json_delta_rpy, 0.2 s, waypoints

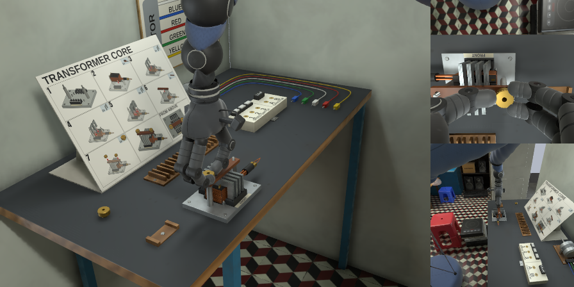R 547 -480 901, 0 1 -100, 87 49 1, 13, tips 0 -19 158, 15 17 159, -15 17 160. Camera 833 262 1390, -34 -82 -46, -92 40 -5

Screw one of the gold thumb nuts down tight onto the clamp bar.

{"arm": {"position": {"x": 0.3, "y": 1.0, "z": 0.0}, "rotation": {"roll": 0.0, "pitch": 0.3, "yaw": -25.0}, "grip": 0.00, "thumb": {"thumb_x": 0.0, "thumb_y": 4.4, "thumb_z": -3.4}, "index": {"index_x": 0.0, "index_y": -2.6, "index_z": -1.7}, "middle": {"middle_x": 0.0, "middle_y": -5.0, "middle_z": -2.4}}}
